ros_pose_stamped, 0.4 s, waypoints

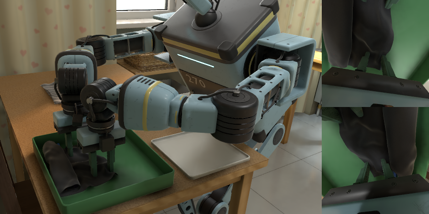R 595 -24 17, -1 1 -100, 99 -13 -1, 34. L 585 98 17, 0 0 -100, -99 12 0, 34. Base. Camera 919 730 506, -58 -71 -40, -78 62 5
right_pose: {position: {x: 0.5952, y: -0.0244, z: 0.0173}, orientation: {x: -0.750, y: -0.661, z: -0.002, w: 0.006}}
right_gripper: {position: 0.0341}
left_pose: {position: {x: 0.5845, y: 0.0977, z: 0.0172}, orientation: {x: -0.663, y: 0.749, z: 0.001, w: 0.000}}
left_gripper: {position: 0.0341}
base: {forward: 0.0000, left: 0.0000, turn_left: 0.000}

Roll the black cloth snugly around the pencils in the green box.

right_pose: {position: {x: 0.5950, y: -0.0242, z: 0.0142}, orientation: {x: -0.750, y: -0.661, z: -0.001, w: 0.007}}
left_pose: {position: {x: 0.5844, y: 0.0978, z: 0.0132}, orientation: {x: -0.662, y: 0.749, z: 0.002, w: 0.000}}
left_gripper: {position: 0.0339}
base: {forward: 0.0001, left: -0.0001, turn_left: 0.000}
